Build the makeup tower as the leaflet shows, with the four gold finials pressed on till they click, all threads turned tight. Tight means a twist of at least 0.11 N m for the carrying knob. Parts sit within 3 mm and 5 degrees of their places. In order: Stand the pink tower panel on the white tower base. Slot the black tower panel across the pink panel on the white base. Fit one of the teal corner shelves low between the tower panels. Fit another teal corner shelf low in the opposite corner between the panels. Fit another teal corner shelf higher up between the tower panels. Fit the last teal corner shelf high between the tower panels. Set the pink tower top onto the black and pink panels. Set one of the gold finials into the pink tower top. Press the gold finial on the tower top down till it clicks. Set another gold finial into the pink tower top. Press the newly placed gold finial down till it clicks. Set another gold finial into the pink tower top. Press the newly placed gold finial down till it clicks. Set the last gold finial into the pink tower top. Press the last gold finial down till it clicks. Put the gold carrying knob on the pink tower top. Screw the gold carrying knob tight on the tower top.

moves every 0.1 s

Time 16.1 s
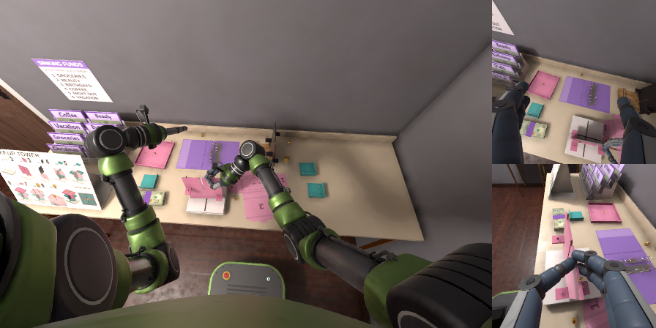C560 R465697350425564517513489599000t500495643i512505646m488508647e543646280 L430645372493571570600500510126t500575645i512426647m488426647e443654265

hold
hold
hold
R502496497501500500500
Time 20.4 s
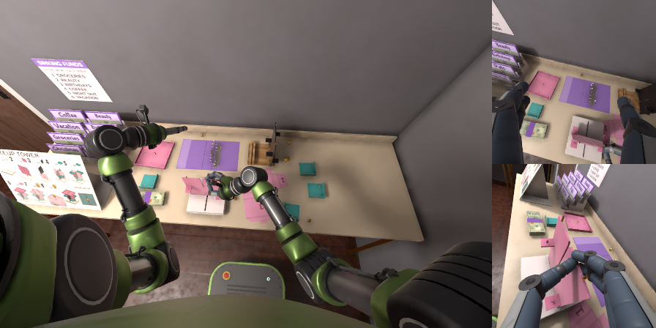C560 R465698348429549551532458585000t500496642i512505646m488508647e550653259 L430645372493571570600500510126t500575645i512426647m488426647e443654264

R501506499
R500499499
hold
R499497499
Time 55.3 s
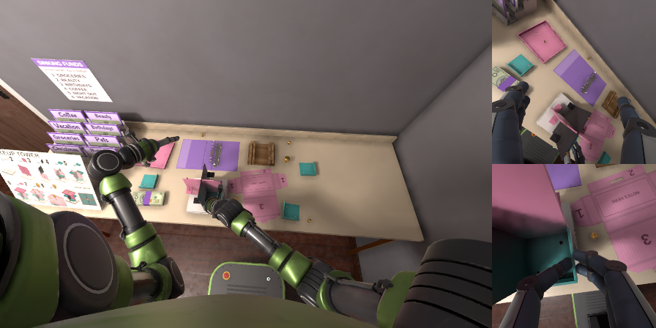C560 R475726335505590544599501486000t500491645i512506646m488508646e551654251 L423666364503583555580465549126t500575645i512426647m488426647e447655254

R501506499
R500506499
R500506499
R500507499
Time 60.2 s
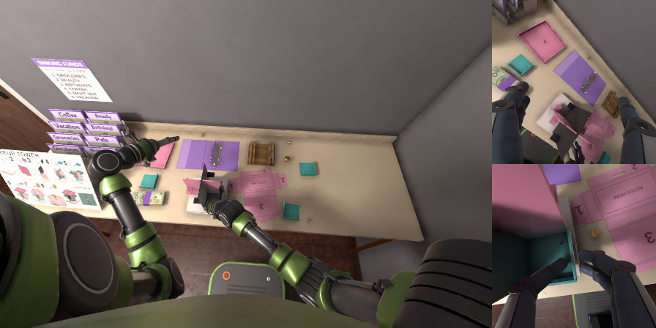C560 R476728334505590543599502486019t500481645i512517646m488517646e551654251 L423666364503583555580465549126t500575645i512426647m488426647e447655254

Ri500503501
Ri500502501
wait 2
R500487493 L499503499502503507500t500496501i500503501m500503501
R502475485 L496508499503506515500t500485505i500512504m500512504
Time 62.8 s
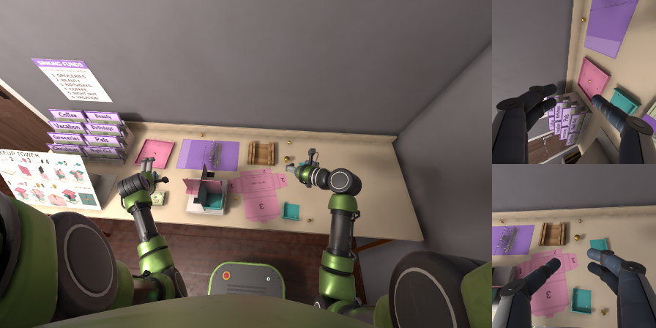C560 R557677355500573568600500500039t500471646i512528647m488528647e556654234 L401701366485546588495588453051t500535646i512467647m488467647e450655248

R523488498 L487519500486529527500t500495500i500505500m500505500
L487518500485529526500t500495500i500505500m500505500
R504498498501500499500 L487518500484529525500t500495500i500505500m500505500
R501499499 L487518500483529524500t500496499i500503499m500503499
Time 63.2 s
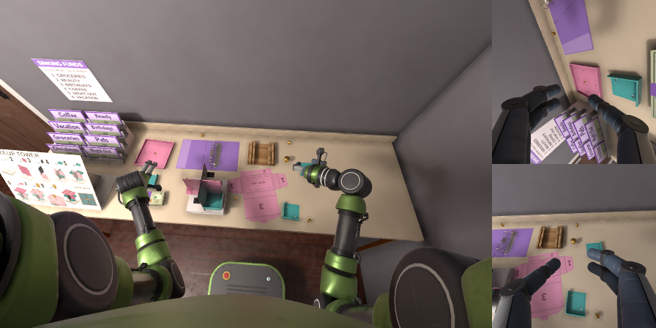C560 R561675354499571570600500501039t500471646i512528647m488528647e556654234 L397708366499558581454572448040t500529646i512473647m488473647e448655253

L487518500482529523500t500485496i500511497m500511497
L487516501482530522500t500498500i500502500m500502500
L488516502481530521500t500490497i500508498m500508498
L489516502480530520500t500505502i500497502m500497502
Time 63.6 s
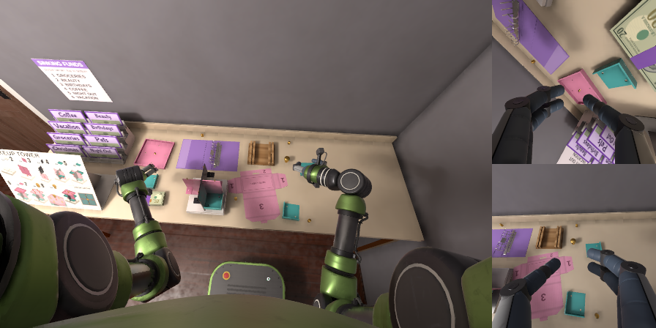C560 R561675354500571571600499501039t500471646i512528647m488528647e556654234 L393714366508574566422546458024t500520643i512479645m488479645e444654260

L489516502479529519500i500497501m500497501
L489515502478529518500
L490515502477529517500
L490515502476530517500
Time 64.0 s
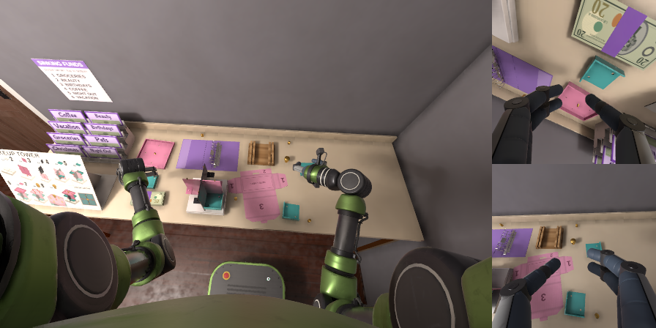C560 R561675354500571571600499501039t500471646i512528647m488528647e556654234 L389720366509590542404519479033t500526646i512475647m488475647e440653269

L490518502476529516500
L491522502477527515500
L493530501483521511500
L497534500489514507500
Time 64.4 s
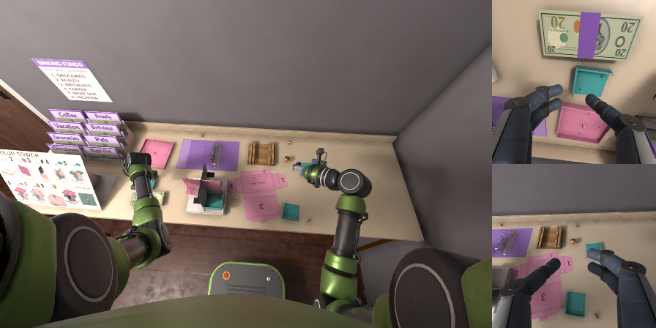C560 R561675354500571570600499501039t500471646i512528647m488528647e556654234 L386729367503598517400502506034t500526646i512475647m488475647e436650279

L499527499
hold
hold
L501500499500500501500
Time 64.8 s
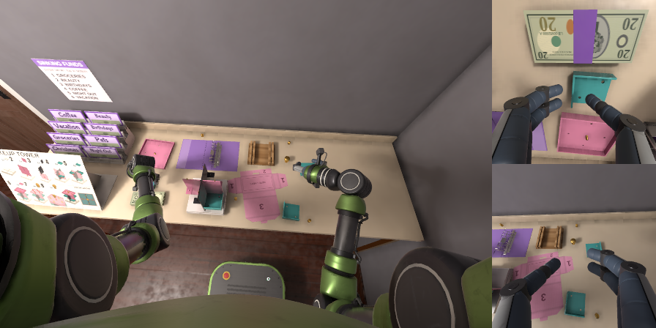C560 R561675354500571571600499501039t500471646i512528647m488528647e556654234 L386734366502599514400500510034t500526646i512475647m488475647e435649283

hold
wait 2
L500499499
hold
L499499499
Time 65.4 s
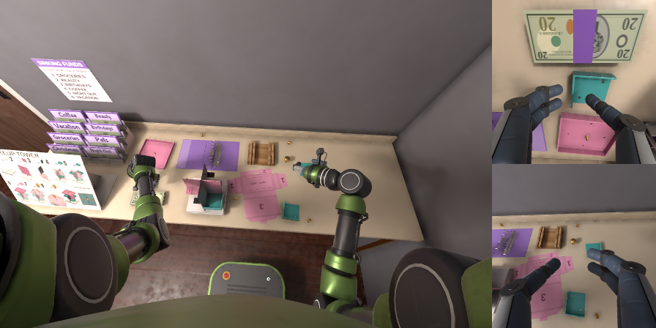C560 R561675354500571570600499501039t500471646i512528647m488528647e556654234 L386734366501599514400500510034t500526646i512475647m488475647e435649283

L499499499
hold
hold
hold
L501511500500499500500t500498500i500501500m500501500
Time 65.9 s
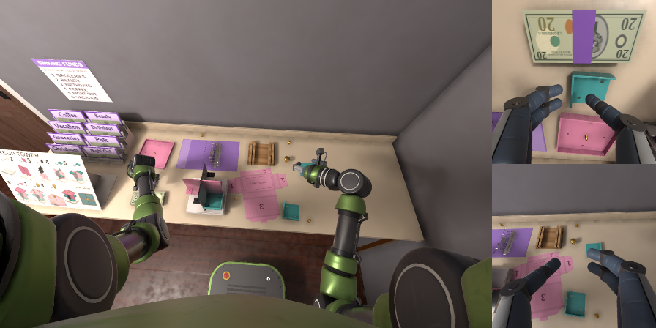C560 R561675354500571571600499501039t500471646i512528647m488528647e556654234 L385734367501599514400500510034t500526646i512475647m488475647e435649283

L502523502t500494498i500504499m500504499
L503531503500498499500t500495500i500505500m500505500
L503529503t500496500
L503519501t500499500i500501500m500501500
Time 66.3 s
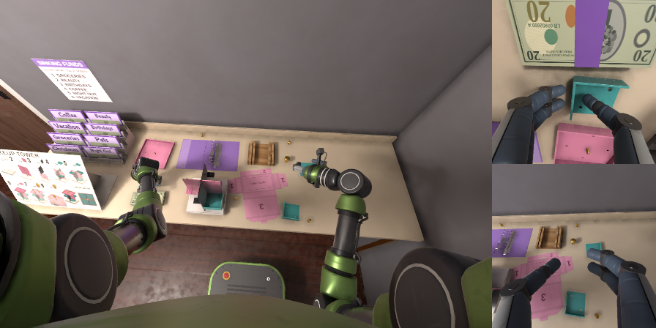C560 R561675354500571570600499501039t500471646i512528647m488528647e556654234 L386744368502599514400501508024t500521645i512479646m488479646e433646289

Lt500493498i500506499m500506499
Lt500498500i500502500m500502500
Lt500494499i500505499m500505499
L500499499t500498502i500503501m500503501
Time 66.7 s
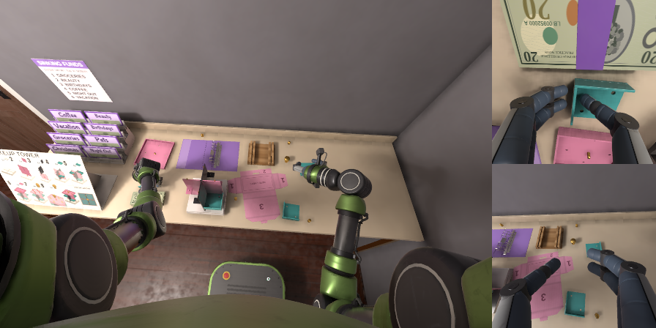C560 R561675354500571571600499501039t500471646i512528647m488528647e556654234 L386745368502599514400501508016t500516644i512483646m488483646e432645290

Li500504501m500504501
Lt500497501i500503501m500503501
Lt500495500i500505500m500505500
Lt500495500i500506500m500506500
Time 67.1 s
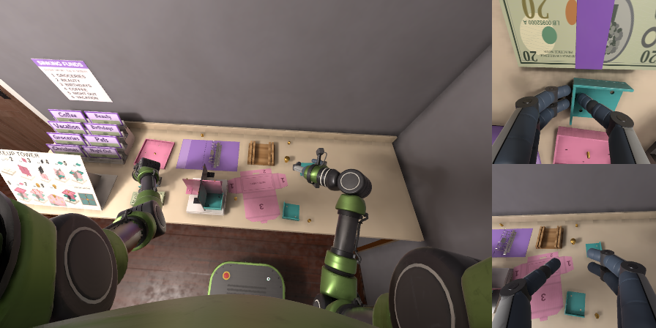C560 R561675354500571571600499501039t500471646i512528647m488528647e556654234 L386745368502599514400501508007t500512645i512487647m488487647e432645291

Lt500495500i500506500m500506500
Lt500495500i500506500m500506500
Lt500499500i500502499m500502499
Lt500495497i500505497m500505497
Lt500489494i500509495m500509495
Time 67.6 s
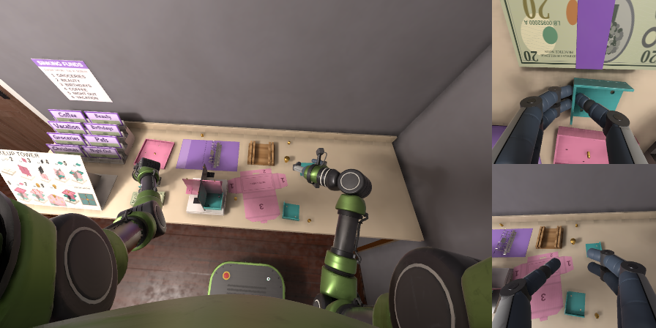C560 R561675354500571571600499501039t500471646i512528647m488528647e555654234 L386745368502599514400501508001t500509646i512491647m488491647e432645291

Lt500486493i500512495m500512495
Lm500511495
hold
hold
L501484499501499500500
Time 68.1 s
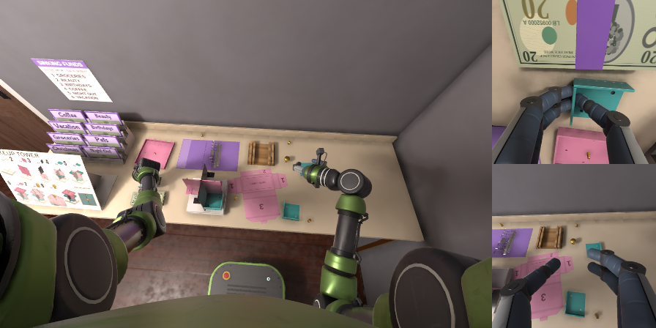C560 R561675354500571571600499501039t500471646i512528647m488528647e556654234 L386745368502599514400501508000t500508645i512492646m488492646e432645291

L502470499503496499500
L504461498509488495500
L506462497515479491500
L508468497520472488500
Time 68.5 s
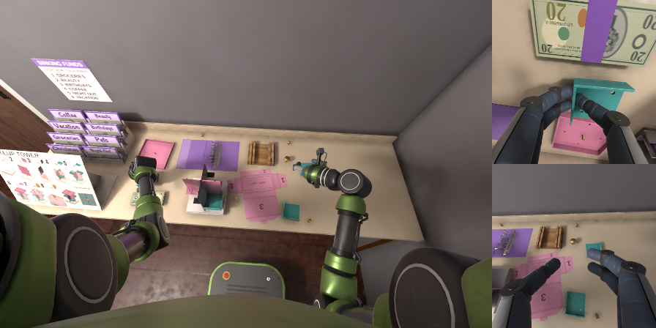C560 R561675354500571571600499501039t500471646i512528647m488528647e556654234 L387735368504597522400505497000t500508645i512492646m488492646e435649282

L509474497522469487500
L509479498522468486500
L510480498521468485500
L510480498520467484500
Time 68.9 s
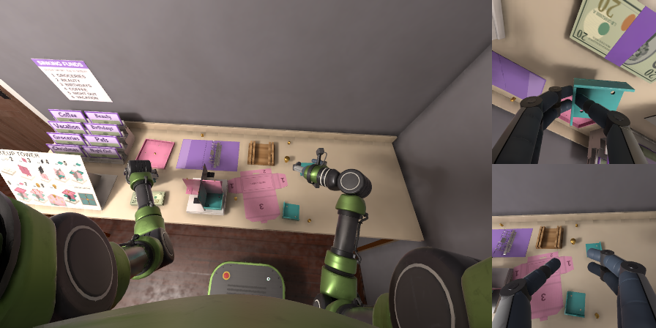C560 R561675354500571571600499501039t500471646i512528647m488528647e556654234 L390727368506588547410525465000t500508645i512492646m488492646e439652272

L511480498520467484500
L511480498519467483500
L511480498518467482500
L511479499517467481500
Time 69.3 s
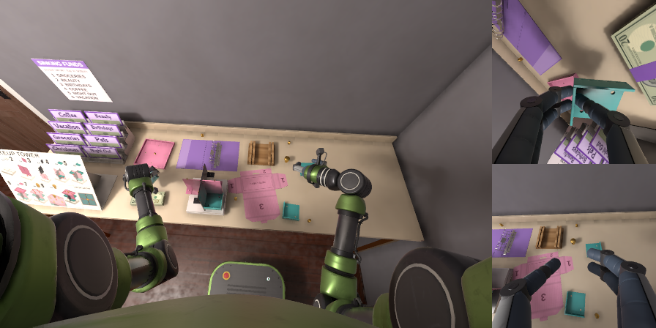C560 R561675354500571571600499501039t500471646i512528647m488528647e556654234 L394721368500575567435550443000t500508645i512492646m488492646e442654264

L512479499517467481500
L514480499515467480500
L515481500514467479500
L519486501511468477500
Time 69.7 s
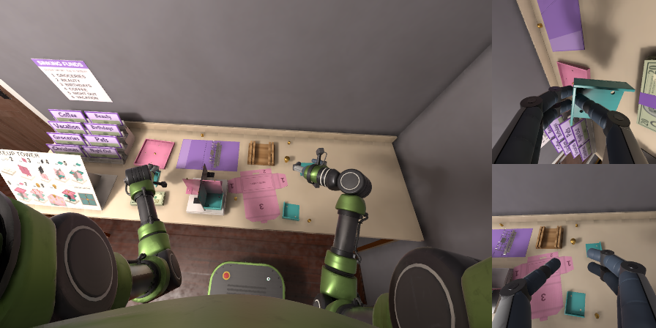C560 R561675354500571571600499501039t500471646i512528647m488528647e556654234 L397714368487563577472572436000t500508645i512492646m488492646e445654259

L524491502508468476500
L528496502504468474500
L530498502502468474500
L530498503500468474500
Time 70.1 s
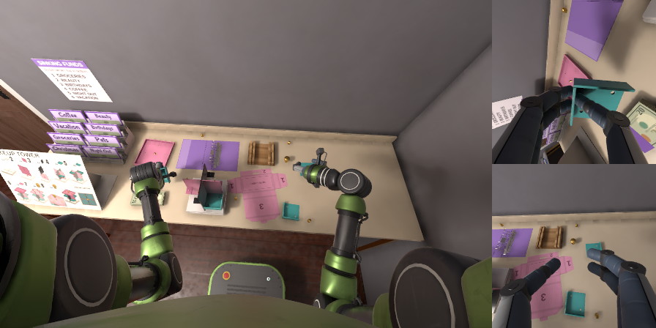C560 R561675354500571571600499501039t500471646i512528647m488528647e556654234 L406712369476563574518578440000t500508645i512492646m488492646e446655258

L530499503498468474500
L530499503495468474500
L529499503493468474500
L528500504488469476500
